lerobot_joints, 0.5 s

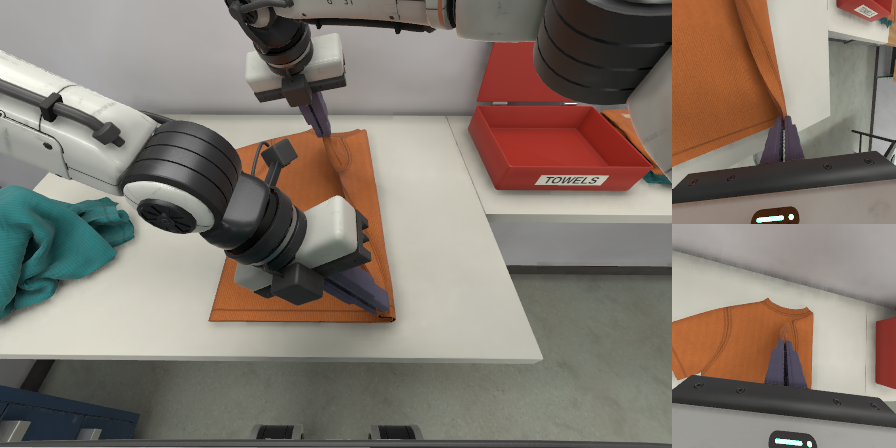R joints 109 -11 -113 52 -85 81 -119, 613 26 864, 39 -21 -90, -4 -98 21, 3. L joints 124 26 -123 133 98 -22 98, 298 -49 824, 0 -60 -80, 0 -80 60, 4. Torso joints 210. Base. Head 0 52. Camera 145 0 1172, 62 0 -78, 0 -100 0
{"right_j1.pos": 109.3, "right_j2.pos": -11.3, "right_j3.pos": -113.0, "right_j4.pos": 51.8, "right_j5.pos": -84.8, "right_j6.pos": 80.9, "right_j7.pos": -119.3, "right_grip.pos": 2, "left_j1.pos": 123.8, "left_j2.pos": 26.4, "left_j3.pos": -123.3, "left_j4.pos": 132.5, "left_j5.pos": 97.7, "left_j6.pos": -22.1, "left_j7.pos": 98.2, "left_grip.pos": 3, "t1.pos": 210.1, "forward.pos": 0.0, "left.pos": 0.0, "turn_left.pos": 0.0, "pan.pos": 0.1, "tilt.pos": 51.7}

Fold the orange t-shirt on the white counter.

{"right_j1.pos": 104.9, "right_j2.pos": -16.2, "right_j3.pos": -118.2, "right_j4.pos": 52.8, "right_j5.pos": -90.7, "right_j6.pos": 76.3, "right_j7.pos": -111.1, "right_grip.pos": 3, "left_j1.pos": 116.9, "left_j2.pos": 33.5, "left_j3.pos": -127.2, "left_j4.pos": 135.1, "left_j5.pos": 80.4, "left_j6.pos": -15.0, "left_j7.pos": 103.6, "left_grip.pos": 0, "t1.pos": 211.5, "forward.pos": -0.1, "left.pos": 0.0, "turn_left.pos": 0.0, "pan.pos": 0.0, "tilt.pos": 51.6}
